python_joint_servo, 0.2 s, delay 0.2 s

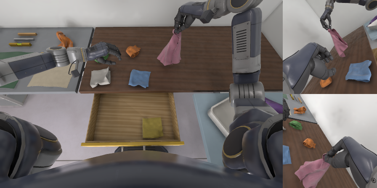R joints 37 62 -39 89 64 -82 -13, 585 -162 1084, 20 17 -96, 73 63 27, 0, tips 17 42 125, 22 49 125, 8 52 127, -13 47 121, -28 49 109. L joints 61 89 -116 88 8 39 66, 510 128 972, 23 -58 -78, -29 73 -62, 24, tips 15 -27 124, 21 -66 125, 4 -67 125, -12 -67 121, -27 -68 109. Torso joints 572. Base. Head 0 63. Camera 97 1 1413, 45 0 -89, 0 -100 0
right.servo_j([0.644, 1.087, -0.676, 1.561, 1.119, -1.438, -0.233])
right.gripper.move(0.000)
right.move_thumb(0.017, 0.042, 0.125)
right.move_index(0.022, 0.049, 0.125)
right.move_middle(0.008, 0.052, 0.127)
right.move_ring(-0.013, 0.047, 0.121)
right.move_little(-0.028, 0.049, 0.109)
left.servo_j([1.057, 1.551, -2.021, 1.544, 0.146, 0.679, 1.157])
left.gripper.move(0.024)
left.move_thumb(0.015, -0.027, 0.124)
left.move_index(0.021, -0.066, 0.125)
left.move_middle(0.004, -0.067, 0.125)
left.move_ring(-0.012, -0.067, 0.121)
left.move_little(-0.027, -0.068, 0.109)
torso.move(0.572)
base.move(0.000, 0.000, 0.000)
head.move(0.001, 1.101)

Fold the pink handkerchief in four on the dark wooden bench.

right.servo_j([0.694, 1.014, -0.694, 1.566, 1.107, -1.436, -0.310])
right.move_thumb(0.021, 0.082, 0.101)
right.move_index(0.018, 0.027, 0.114)
right.move_middle(0.005, 0.038, 0.119)
right.move_ring(-0.012, 0.047, 0.122)
right.move_little(-0.028, 0.050, 0.109)
left.servo_j([1.036, 1.573, -2.024, 1.565, 0.147, 0.639, 1.178])
left.move_thumb(0.015, -0.026, 0.124)
head.move(0.000, 1.101)
